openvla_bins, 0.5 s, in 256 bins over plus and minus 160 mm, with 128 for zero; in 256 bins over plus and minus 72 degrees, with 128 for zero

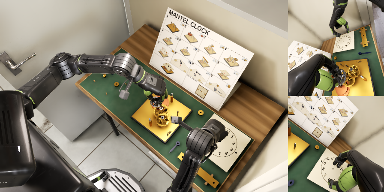R 237 151 901, 8 50 86, 68 -66 32, 42, tips 15 18 124, 24 75 125, 6 75 125, -10 40 66, -21 39 60. L 47 15 961, 8 49 87, -98 -12 15, 5, tips 15 -37 124, 24 -56 125, 6 -56 125, -10 -43 56, -22 -42 51. Base. Camera 1007, -8 -49 -87

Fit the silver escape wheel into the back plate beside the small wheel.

129 129 128 128 128 128 112 128 128 128 128 128 128 128 128 128 128 128 128 128 128 128 174 159 136 130 137 145 0 128 128 128 128 128 128 128 128 128 128 128 128 128 128 128 128 128 128
